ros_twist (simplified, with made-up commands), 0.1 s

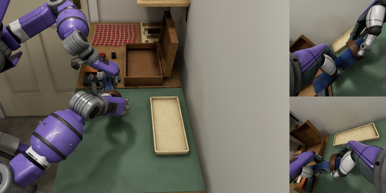R 566 -45 974, -22 84 -50, 93 2 -37, 65, tips 15 10 125, 21 89 125, 4 91 125, -13 85 122. L 553 41 954, 0 4 -100, -100 -3 0, 10, tips 17 -29 125, 20 -57 126, 4 -52 125, -13 -49 123. Base. Camera 649 -789 1634, 4 75 -66, 100 -4 2

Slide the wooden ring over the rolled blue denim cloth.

right_twist: {linear: {x: 0.004, y: 0.014, z: -0.004}, angular: {x: 0.00, y: 0.00, z: 0.00}}
right_gripper: {position: 0.050}
right_thumb: {thumb_x: 0.000, thumb_y: 0.000, thumb_z: 0.000}
right_index: {index_x: 0.000, index_y: 0.000, index_z: 0.000}
right_middle: {middle_x: 0.000, middle_y: 0.000, middle_z: 0.000}
right_ring: {ring_x: 0.000, ring_y: 0.000, ring_z: 0.000}
left_twist: {linear: {x: 0.000, y: 0.000, z: 0.000}, angular: {x: 0.00, y: 0.00, z: 0.00}}
left_gripper: {position: 0.000}
left_thumb: {thumb_x: 0.000, thumb_y: 0.000, thumb_z: 0.000}
left_index: {index_x: 0.000, index_y: 0.000, index_z: 0.000}
left_middle: {middle_x: 0.000, middle_y: 0.000, middle_z: 0.000}
left_ring: {ring_x: 0.000, ring_y: 0.000, ring_z: 0.000}
cmd_vel: {linear: {x: 0.000, y: 0.000}, angular: {z: 0.00}}
